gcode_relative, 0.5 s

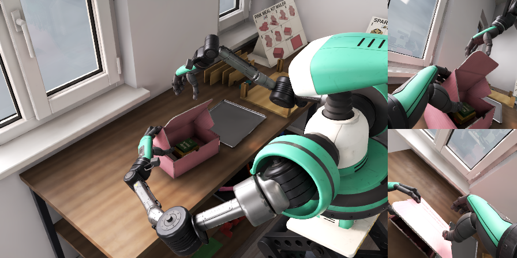R 606 -39 272, -7 1 -100, 99 11 -7, 60, tips 15 9 124, 21 84 125, 4 85 125, -13 84 121, -28 87 109. L 592 89 142, -4 -95 -31, -79 21 -57, 68, tips 15 -8 125, 22 -91 126, 4 -91 125, -12 -91 122, -27 -87 109. Base. Camera -191 828 998, 53 -60 -60, -75 -66 -1

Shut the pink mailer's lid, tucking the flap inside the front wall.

T1 G91 G1 X-25.3 Y33.6 Z-23.2 A0.1 B-4.9 C-0.4 S60.5
T2 G91 G1 X0.0 Y0.0 Z0.0 A0.0 B0.0 C0.0 S53.2
